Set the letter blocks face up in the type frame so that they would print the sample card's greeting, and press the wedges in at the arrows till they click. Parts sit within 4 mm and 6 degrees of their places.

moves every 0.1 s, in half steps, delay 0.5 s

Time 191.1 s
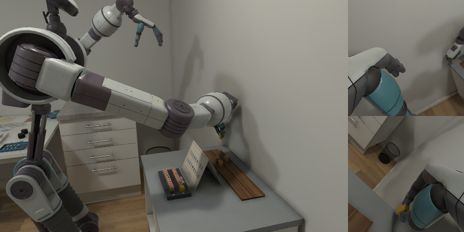C517 R561623589524596511469497595000t521544652i524572654m509555586e499563464 L462506639499600499402499479119t521514652i530370654m506370654e347513672

R427454380500552502500
R426480378501554502500t504520493m500501498
R426498376501556502500
R427502374500556502500
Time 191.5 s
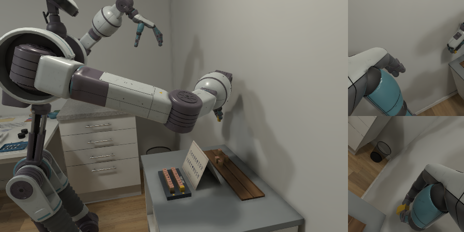C517 R555594578526596507486497599000t521544652i524572654m509555582e504552441 L462507639499600499402499479119t521514652i530370654m506370654e347513672

R425500374498556500500
R425500374498556500500
R424502376498558501500e460504425
R427508374496558501500
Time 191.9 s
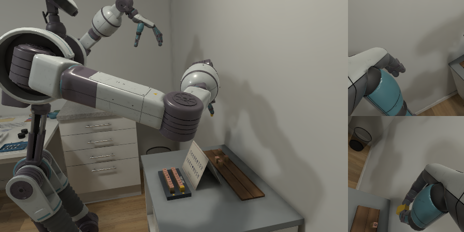C517 R540585553527596498523495597000t521544652i524572654m509555579e498553415 L461506639499600499402499479119t521514652i530370654m506370654e347513672

R427528374496558501500
R427554374496556501500
R428582376496556501500e439534436
R433600382496554499500e432536439
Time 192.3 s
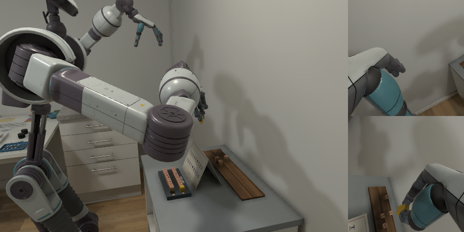C517 R524585526525596489560494580000t521543652i524573654m509556579e489555395 L461506639499600499402499479119t521514652i530370654m506370654e347513672

R441616394496548499500e430540447
R447620410496540501500e434540456
R458618433496530501500e445538471
R472604454496522501500
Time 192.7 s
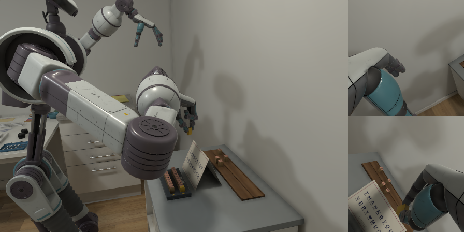C517 R510590503519597482584494554001t521543652i524573654m509556579e480558384 L461506639499600499402499479119t521514652i530370654m506370654e347513672

R486580474
R493556486498506500500t505521493
R497528495
hold
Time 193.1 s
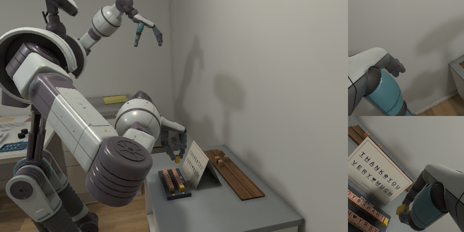C517 R496616478511596476598494520002t521543652i524574654m509556579e463567370 L461506639499600499402499479119t521514652i530370654m506370654e347513672

hold
hold
R500504500500498502500
R500508500500496502500
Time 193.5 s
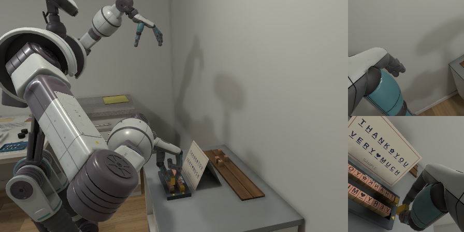C517 R493630473509596474599494512002t522542653i524574655m509556579e458571369 L461506639499600500402499479119t521514652i530370654m506370654e347513672

R498512500500494502500
R498518501
R498522500500498502500
R500524500
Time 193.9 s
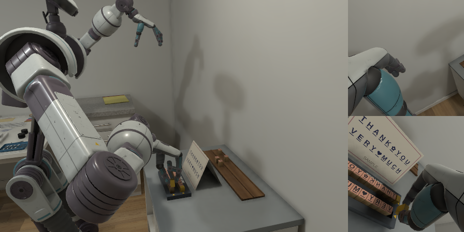C517 R493631474509596474599494512002t523542653i524574654m509556579e458571369 L461506639499600500402499479119t521514652i530370654m506370654e347513672

R500522500
R500518500e501500502
R500514500
R500510500
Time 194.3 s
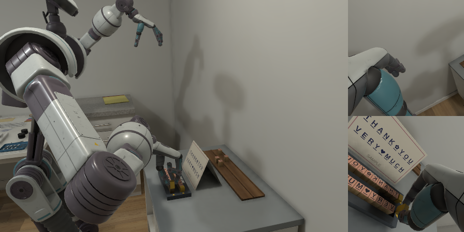C517 R492634474508596474599496515002t523542653i524574654m509556579e457572368 L461506639499600500402499479119t521514652i530370654m506370654e347513672

hold
hold
R500500500
Rt502521493
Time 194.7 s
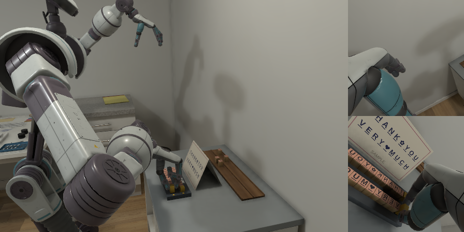C517 R492638474508596473599496515002t523542653i524574655m509556579e457572369 L461506639499600500402499479119t521514652i530370654m506370654e347513672

hold
R500502500
R500504500
R500508500
R500512500
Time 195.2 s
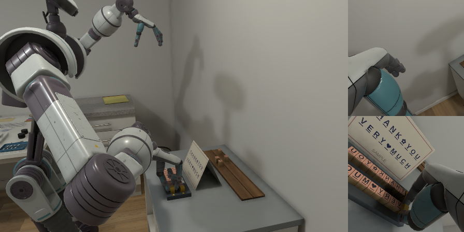C517 R492639474508596473599496515002t523542653i524574655m509556579e457573369 L461506639499600500402499479119t521514652i530370654m506370654e347513672

R500512500
R498512500
R498516500
R500516498
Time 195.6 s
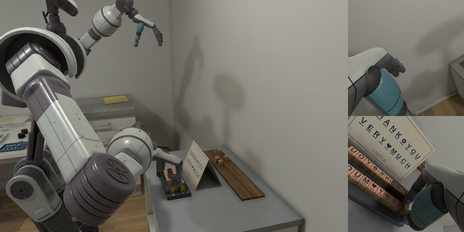C517 R493640474508596473599496515002t522542653i524574655m509556579e457573369 L461506639499600500402499479119t521514652i530370654m506370654e347513672

Rt503522493
hold
hold
R500512498
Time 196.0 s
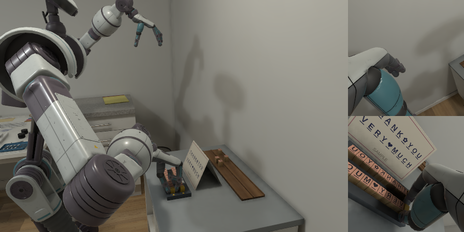C517 R493641474508596474599496515002t521542653i524574655m509556579e456574369 L461506639499600500402499479119t521514652i530370654m506370654e347513672

R500508498
R500504500
R500498500
R500496500
R500494500
hold
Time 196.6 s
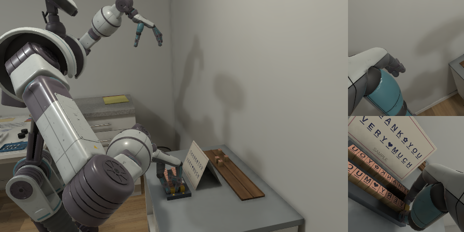C517 R493641474508596474599496515002t521543653i524574655m509556579e456574369 L461506639499600500402499479119t521514652i530370654m506370654e347513672

hold
R498496500t502516495i503483494
R498498500t500506498i501494498
R498500500t500499500i500501500
